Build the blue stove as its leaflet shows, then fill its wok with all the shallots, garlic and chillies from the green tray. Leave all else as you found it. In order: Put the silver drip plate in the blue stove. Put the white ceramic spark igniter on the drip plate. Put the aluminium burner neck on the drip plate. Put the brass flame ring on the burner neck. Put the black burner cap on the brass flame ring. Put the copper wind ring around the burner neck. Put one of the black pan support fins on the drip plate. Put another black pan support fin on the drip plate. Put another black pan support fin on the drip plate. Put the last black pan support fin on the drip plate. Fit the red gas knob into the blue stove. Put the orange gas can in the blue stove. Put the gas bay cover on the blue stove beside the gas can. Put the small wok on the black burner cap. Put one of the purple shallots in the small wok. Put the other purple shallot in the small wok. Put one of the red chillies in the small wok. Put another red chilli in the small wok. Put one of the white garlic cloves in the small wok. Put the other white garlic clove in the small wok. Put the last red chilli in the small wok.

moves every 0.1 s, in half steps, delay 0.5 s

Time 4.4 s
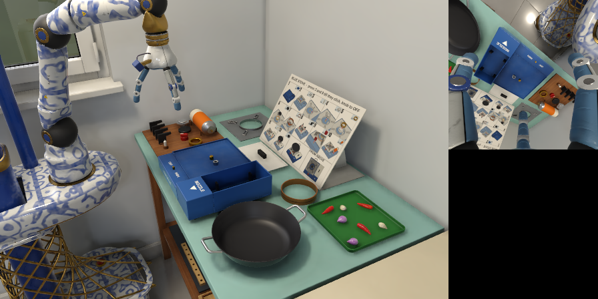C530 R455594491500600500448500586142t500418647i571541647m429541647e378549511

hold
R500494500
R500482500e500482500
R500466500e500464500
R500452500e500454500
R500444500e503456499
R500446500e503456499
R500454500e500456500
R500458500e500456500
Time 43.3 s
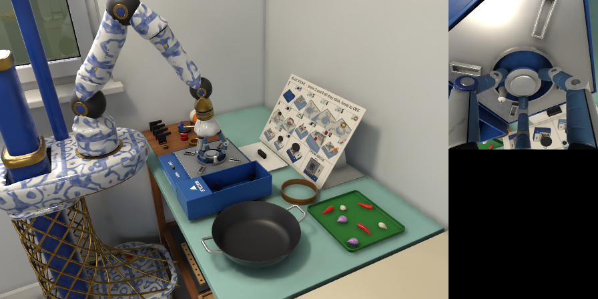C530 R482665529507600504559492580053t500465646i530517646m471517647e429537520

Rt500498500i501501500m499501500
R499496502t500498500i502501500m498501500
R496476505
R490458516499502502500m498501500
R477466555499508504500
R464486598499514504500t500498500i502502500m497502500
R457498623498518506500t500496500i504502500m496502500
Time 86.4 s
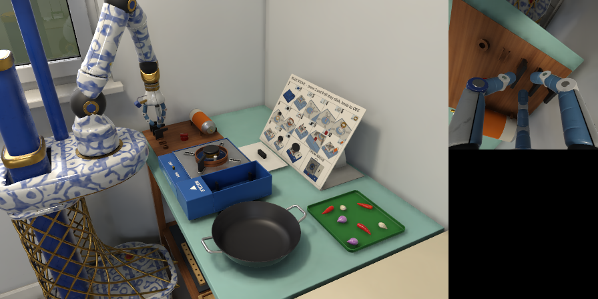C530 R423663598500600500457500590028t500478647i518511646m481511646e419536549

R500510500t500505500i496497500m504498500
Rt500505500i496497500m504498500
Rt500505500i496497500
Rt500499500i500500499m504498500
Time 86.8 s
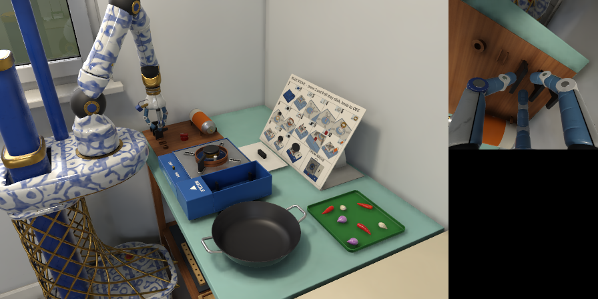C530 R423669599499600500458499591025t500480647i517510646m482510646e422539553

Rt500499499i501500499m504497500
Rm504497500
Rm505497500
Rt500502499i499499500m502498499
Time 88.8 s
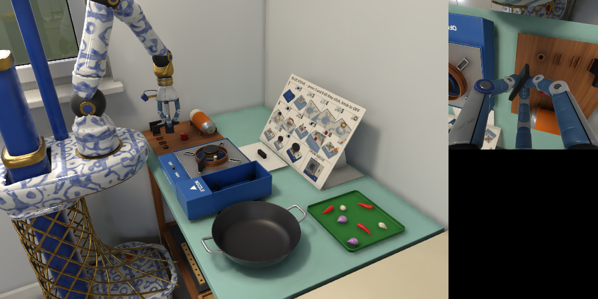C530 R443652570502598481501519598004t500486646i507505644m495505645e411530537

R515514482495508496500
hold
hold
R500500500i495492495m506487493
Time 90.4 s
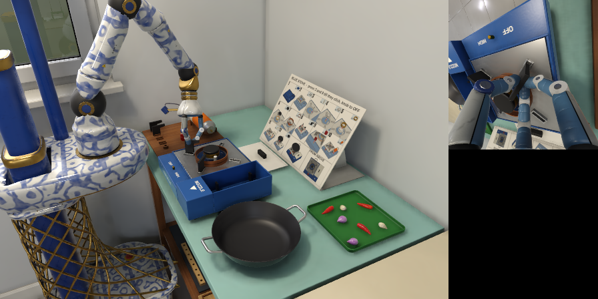C530 R463657541499590457541539583004t500486646i507505644m495505645e425536536

R499500489526498505500
R500500487528498503500
R503500486527498503500
R503502486525498502500
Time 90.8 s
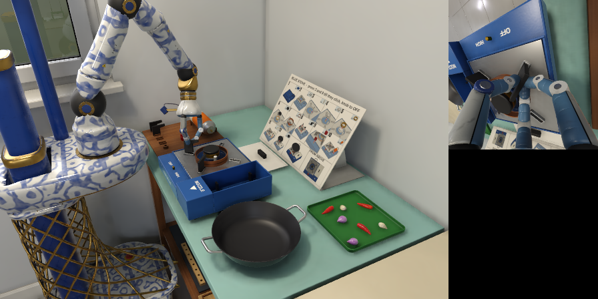C530 R462658542499592460540537584004t500486646i507505644m495505645e424535536

R502502488525498502500
R502504488523500502500
R504502489518500502500
hold
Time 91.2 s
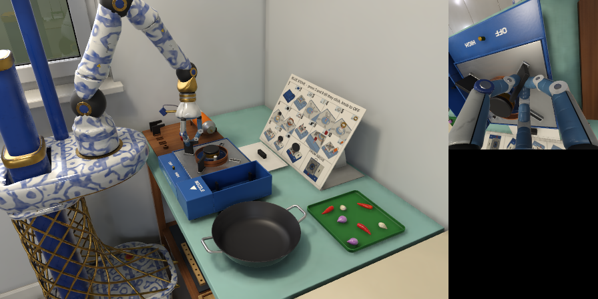C530 R462658541498597476538523590004t500486646i507505644m495505645e421533530

R501500498
Rt500512494m511489491
hold
hold
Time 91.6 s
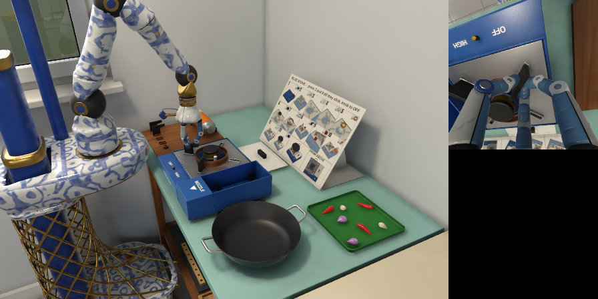C530 R463659538496600492537508592004t500486646i507505644m495505645e419532524

hold
R497500501
hold
hold
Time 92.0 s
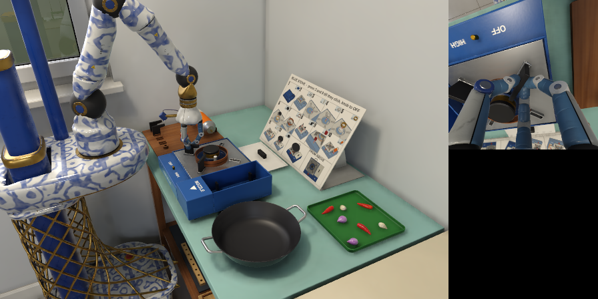C530 R463659538496600495537506593004t500486646i507505644m495505645e419532522

hold
Rt500506497i495496497m505494496
Rt500501500i499500500m501500500
Rt500499500i501501500m499501500
Rt500499500i502501500m499501500
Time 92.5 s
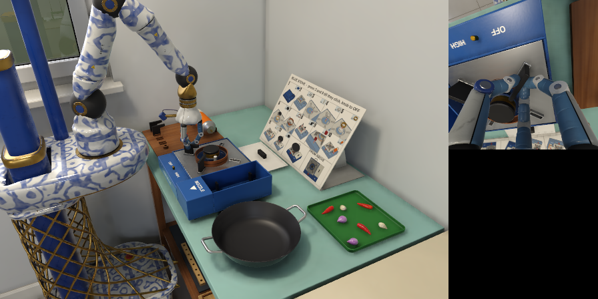C530 R463659538496600495537507593004t500486646i507505643m495505645e419532522

Rt500498499m498501499
R499496502t500498500i502501500m498501500
R498476506t500493500i507503501m489505501
R493460514500496500500t500494500i508504502m489504501
R471466547501484498500t500496500i507503502m491503501
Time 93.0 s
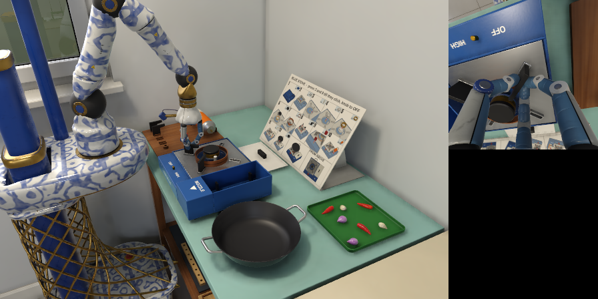C530 R463659538496600495537507593007t500485647i508506644m494506645e419532522

R448484582503474499500t500499500i505502502
R435496602504466501500t500501500i503501501
R430500605504464501500m499500501
R427502608504464501500
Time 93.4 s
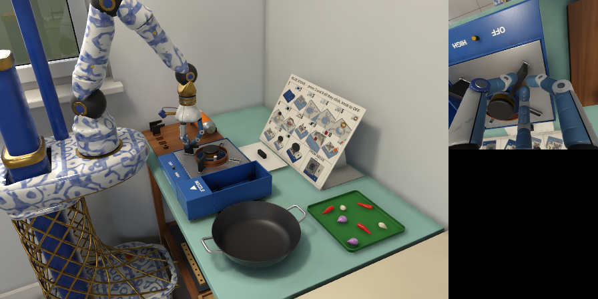C530 R463656539496600495537507593018t500479647i512508644m488509645e417531522

R428502610504464501500
R428504610504464501500
R428508610506464502500
R429520609506464500500
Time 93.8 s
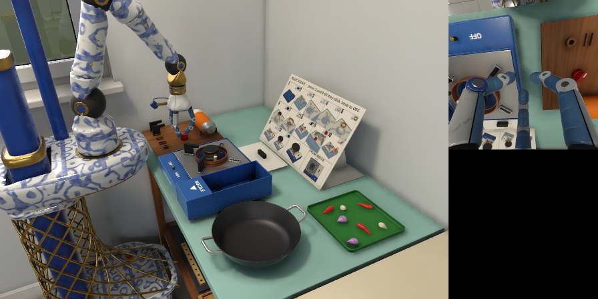C530 R452652556498600495518505598027t500478647i518511646m482511646e410529527

R432530605504464499500
R436538600504464501500
R442542588504468501500e539538571
R456534565504476499500e527532556
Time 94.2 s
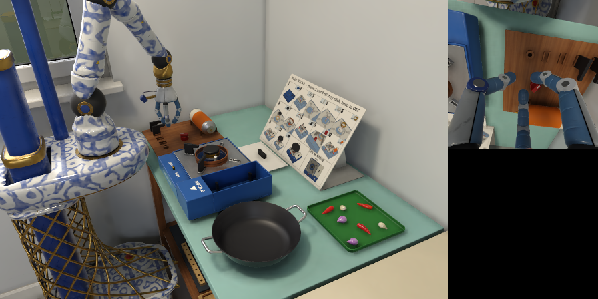C530 R437653579499600496492504600028t500478647i519511647m481511647e409529534

R470524545504484499500e514522539
R486512523
hold
hold
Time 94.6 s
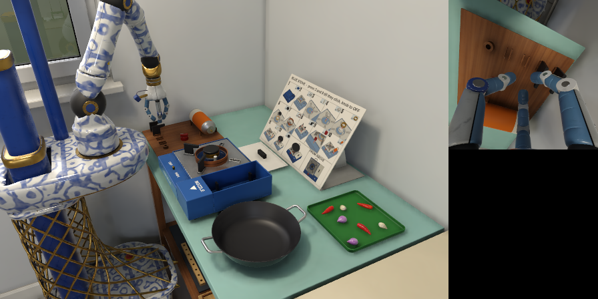C530 R424659601500600498467502594028t500478647i519511647m481511647e416534547

hold
hold
hold
R502498501
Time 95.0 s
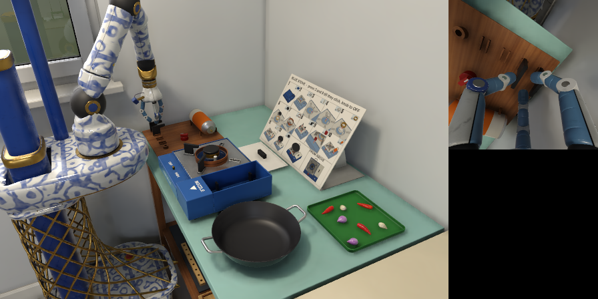C530 R418664609500600500458501591028t500478647i519511647m481511647e420539556

hold
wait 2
R498518499
R499536497500498500500t500503500i498499500m503498500
R500542500t500505500i496498500m505497500
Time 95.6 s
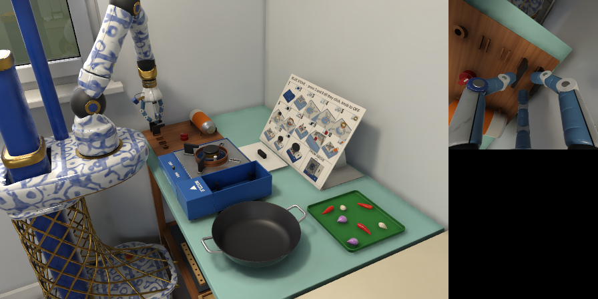C530 R419664609500600500458500591028t500478647i519511647m481511647e420539556

R500534500t500505500
R501520498t500505500i496497500m505497500
Rt500505500i496497500m505497500
Rt500505500i496497500m505497500
Rt500500499i495497500m501499500
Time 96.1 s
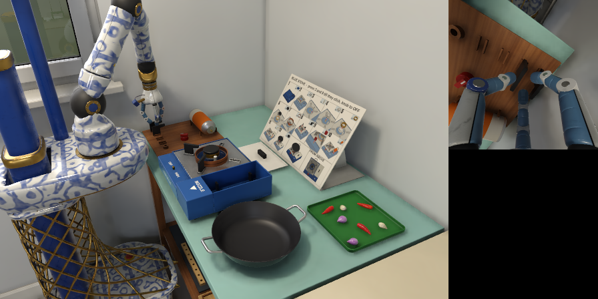C530 R418667609500600500458500591027t500479647i518511647m482510647e421541558

Rt500499499i495497499
Ri495497499m500500499
Rt500502499i498499499m503498498
Rt500507497i494496496m509495495
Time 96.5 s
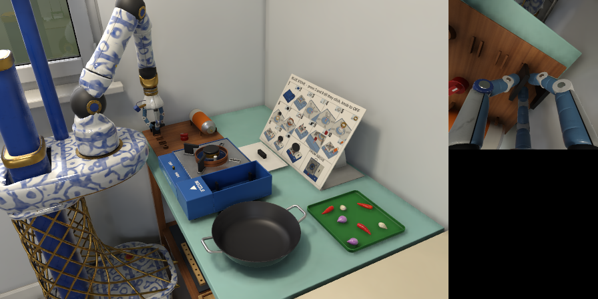C530 R419672609500600500458500591014t500485647i514508647m487507647e423543561

R500500500t500512495i489493493m514491492
Rt500514493i487491491m514490491
R500496500t500514493m511491493
R506476496499506502500i489491492
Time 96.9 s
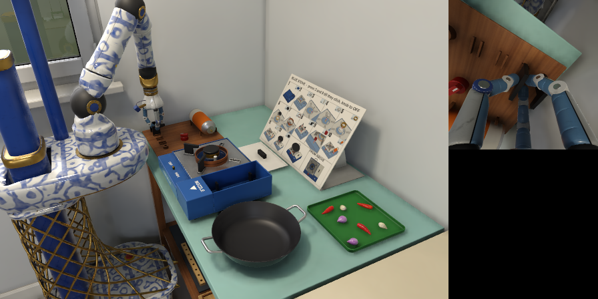C530 R419672609500600500458500591011t500484647i509506647m489507647e423543561

R515454488499516504500m510491493
R537446473496536505500i490490492
R557450456495556507500
R571454448494568511500
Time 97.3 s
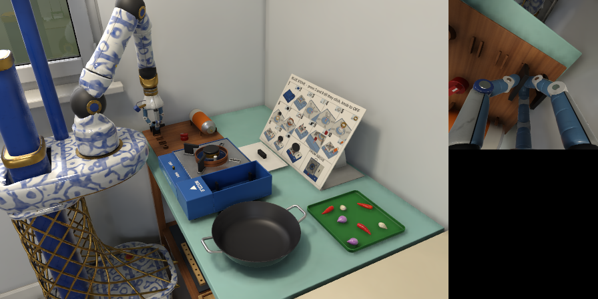C530 R419672609500600500458500591004t500486646i506505645m494505645e423543561

R575456443494570511500m509490493
R575462443492570510500
R575468441490570509500i491490493
R577476442489570509500
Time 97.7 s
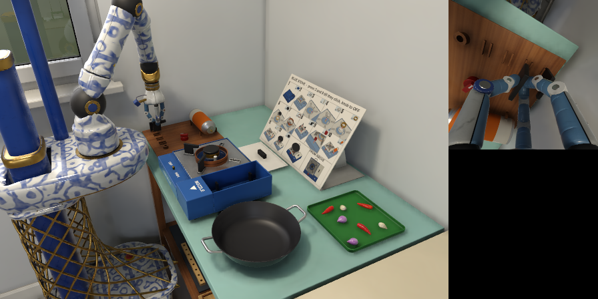C530 R422665606498600499470500595004t500486646i506505645m494505645e422539554

R580482439486570510500
R580490439486570510500i491489493m508490493
R581496437484570509500
R584500436482570509500
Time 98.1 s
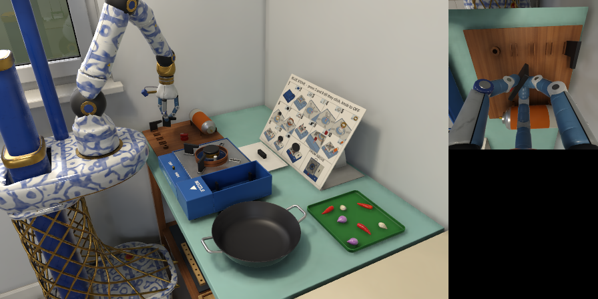C530 R437656594490599498519504598004t500486646i506504645m494504645e421535542

R583500438483568507500
R583500438483568507500i492489493m507489494
R581500437480568508500
R581502437478568509500
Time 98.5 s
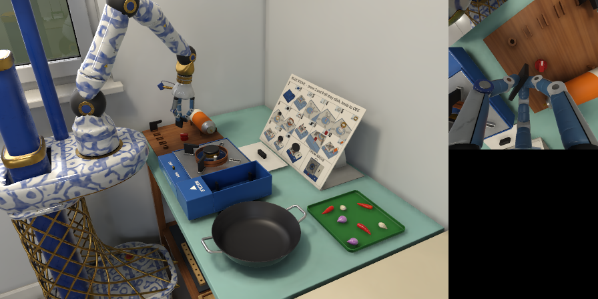C530 R455651580480598497569516571004t500486646i507504645m494504645e426537536

R583502438476566509500
R580500439477564507500e549544492
R572502445477558505500e548546491
R550510460483540505500t500515492i493489494m506490494
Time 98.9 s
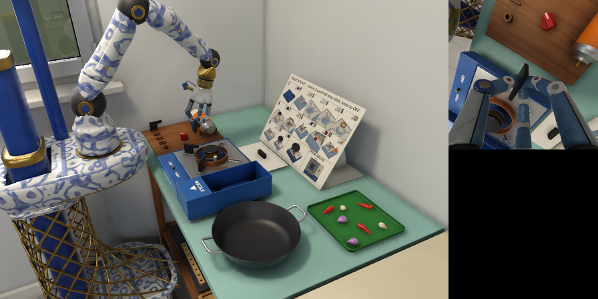C530 R470651568473596497591526533004t500485646i507504645m494504645e433541535

R529516478490524503500
R511512491
R503504497i494489494m505489495
hold
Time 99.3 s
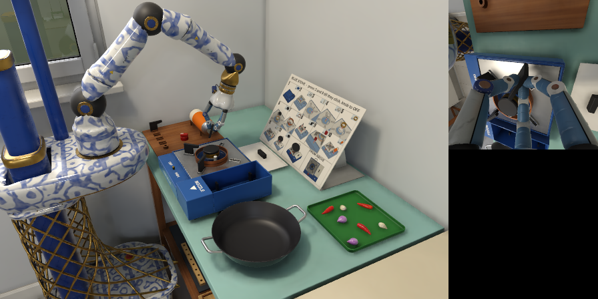C530 R487651554465594497592534482004t500485647i506504645m494504645e444549534

hold
R500502500500502500500
R501506498501504504500
R503510497502504507500
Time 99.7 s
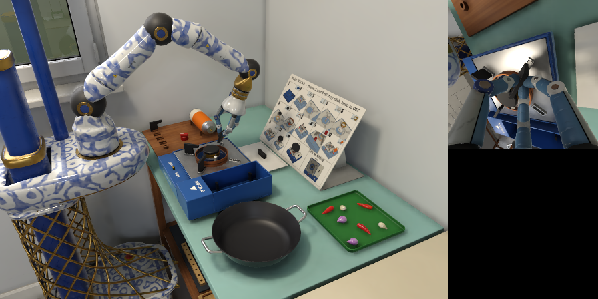C530 R494654548461592497585534460004t500485646i506504645m494504645e449556533

R503510497i495490494m504489495
R500512500
R501508503
R503504503
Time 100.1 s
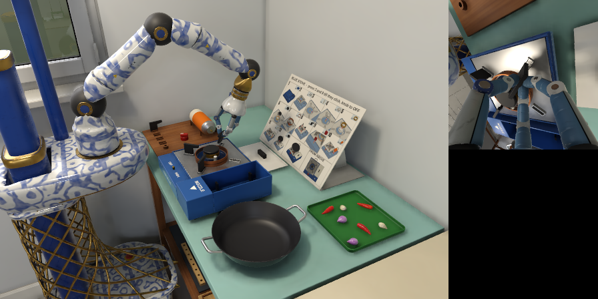C530 R494654548462592497585534460004t500485647i507503645m494503645e449556533

R505502504
R507502505
R503500503501500496500t500516491i495490495m503489495
R497500503502498488500
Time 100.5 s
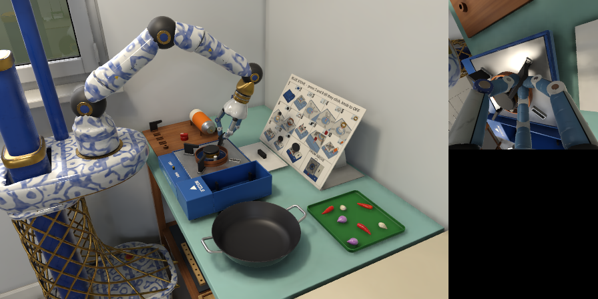C530 R495657548459591499583537459004t500485647i507503645m494503645e452558532

R491498501503498480500
R489498501503498473500
R488500498503498472500
R485500499503498473500
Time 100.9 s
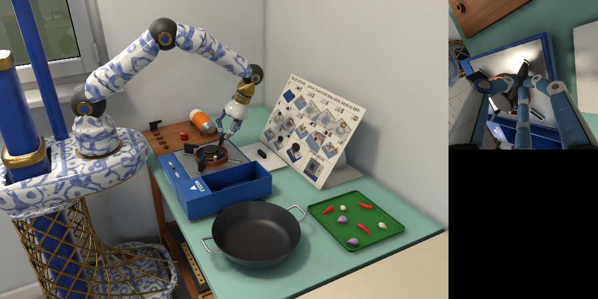C530 R496657549459591499583537459004t500485647i507503645m494503645e453560533

R485502499502498475500
R486502497502498475500
R486502497502500477500
R490502499501500484500
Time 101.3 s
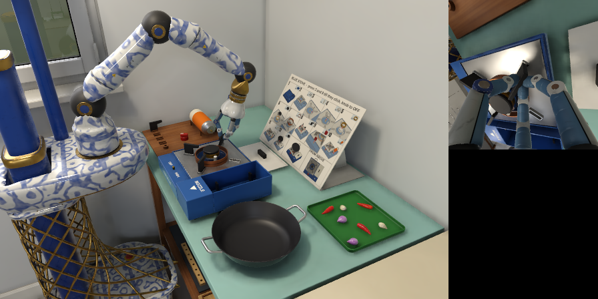C530 R495658549471596500588527460004t500485646i507503645m494503645e447553532

hold
hold
Rt501515492i494493496m505494497
Rt500507497i498496498m501496499
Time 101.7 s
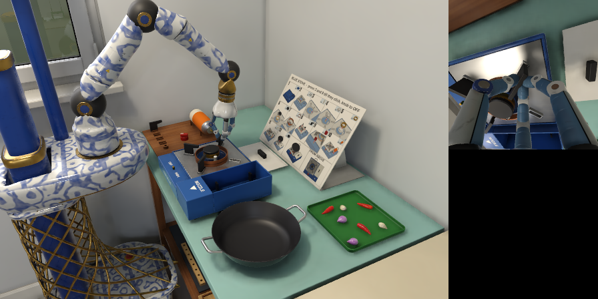C530 R492658549489599501592511462004t500485646i507503645m494503645e438544531

R501500498t500499500i501500500m499500500
Ri501500500m499500500
Rt500499500i502500500m498500500
R500496500t500498500i502501500m498501500
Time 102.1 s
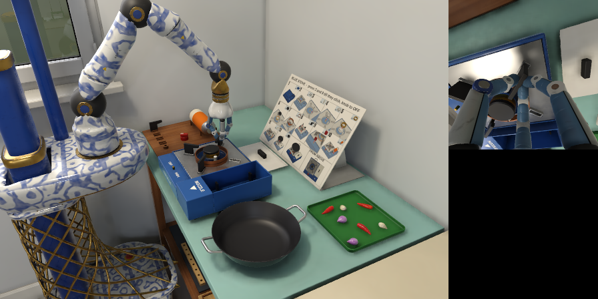C530 R491658549496600502593504462004t500485646i507503645m494503645e435542531

R496476505500496500500t500497500i504502500m496502500
R487458513500488500500t500493500i509506501m489506501
R464470532503468499500t500495500i509505501
R439492553506446500500t500499500i507504501
R427504566506434500500
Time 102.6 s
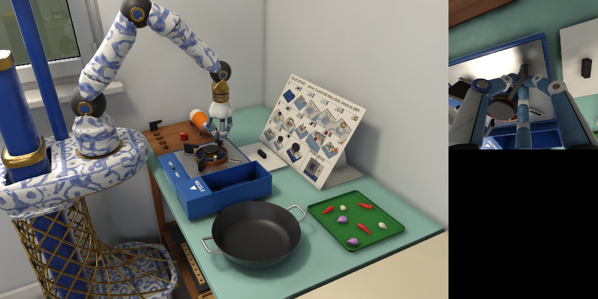C530 R491658548496600502593504462008t500482647i508504645m493504645e435542531

R421506568507432498500t500503500i500500501m500500501
R421506568507430498500t500503499i496498499m502498499
R421506568507430498500t500507497i491495496m508495497
R421506568507430498500t500501500i499500500m500500501
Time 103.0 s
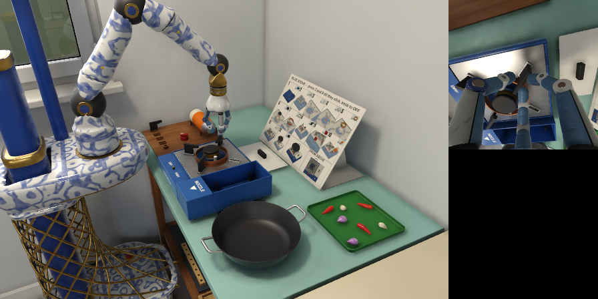C530 R488653552496600502596504473024t500476647i515509646m485509646e430538531

R421506568507430498500i502502501m498501501
R421506568507430498500
R421508568509432499500i502501501
R421506570510432497500
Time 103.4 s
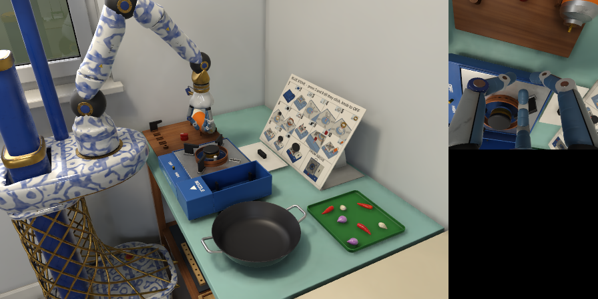C530 R472654566497600504598502522025t500479647i518510647m483510646e423535533

R421506570508430496500
R421506568508430496500
R423508569510432495500e509508522
R421506568510430495500
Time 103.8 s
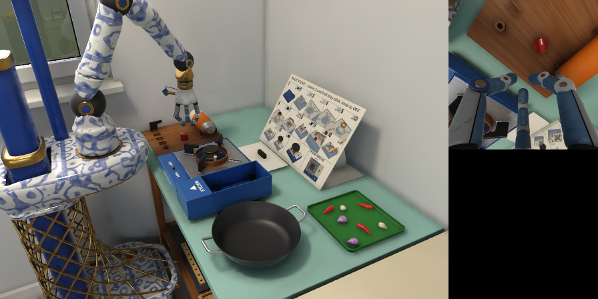C530 R456655581496600507574499567022t500480646i516510646m483509646e420533536

R421506568508430494500
R424506567508434494500
R430506561508440494500
R446504545506454496500
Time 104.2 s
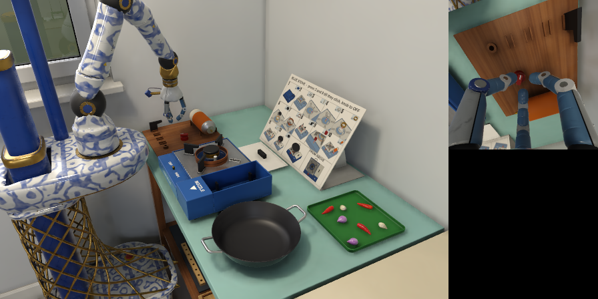C530 R439657596495599509533493594024t500480647i517510647m483510646e418534541

R466502531505470498500
R484500516504484499500
hold
R500500500500500500500
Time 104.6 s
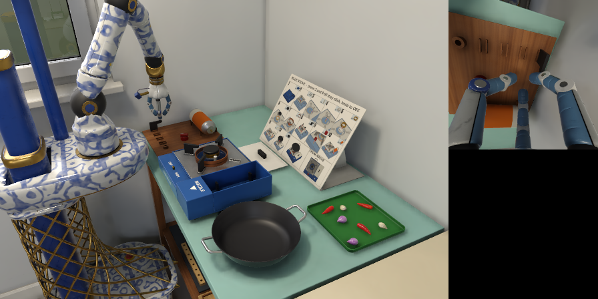C530 R423658610494599512483487598024t500480647i517510647m483510646e420536548

hold
hold
R500518500
R497536503
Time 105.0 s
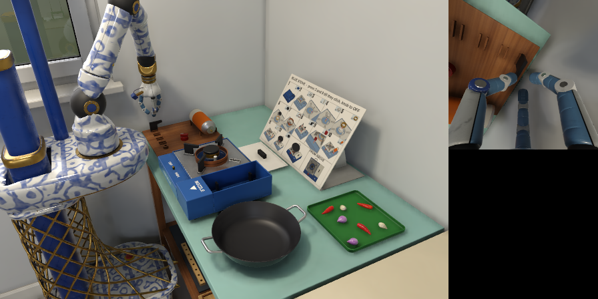C530 R415659617493599514459484590024t500480647i517510647m483510646e420538552

R495548507
R496548505501500498500t500503500i497498500m502499500
R497542501t500505500i495497500m504498500
R498532499t500505500
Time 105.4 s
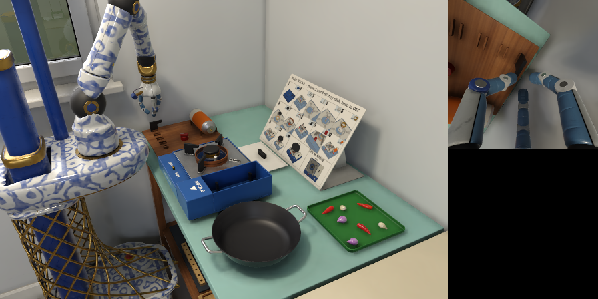C530 R415659618493599514459484590024t500480647i517510647m483510646e420538553

R500516500t500505500i495497500m504498500
Rt500503500i495497500m504498500
Rt500499500i495497500
Ri494496499m504497500
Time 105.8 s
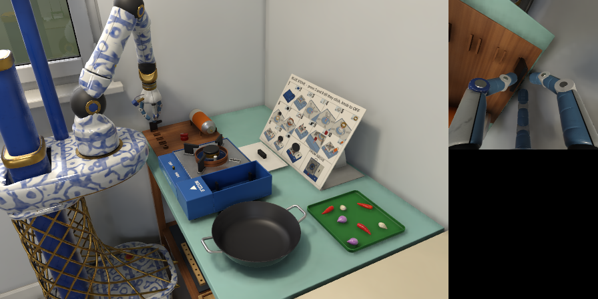C530 R414668619493599514459484590023t500481647i516509647m483510646e423542559

Ri498498499m504497500
Rm504497500
Rm505497499
Rm505497499
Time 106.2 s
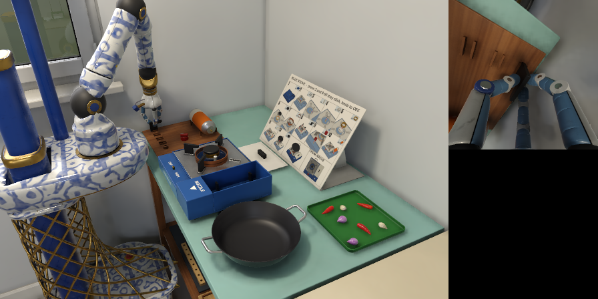C530 R414672619494599514459485590013t500486647i511507647m487508647e423544563

Rt500505498i495496497m504497497
Rt500510495i489493493m509494493
R500496500t500514493i483490489m515491489
R503474499500502500500t500514493m515491490
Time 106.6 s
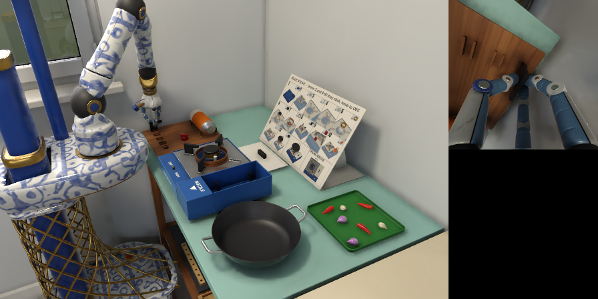C530 R414672619494599514459485590009t500483647i508505647m491506647e423544563

R507452492501510503500
R522446474500530506500
R538454458499550508500
R548458447498564512500
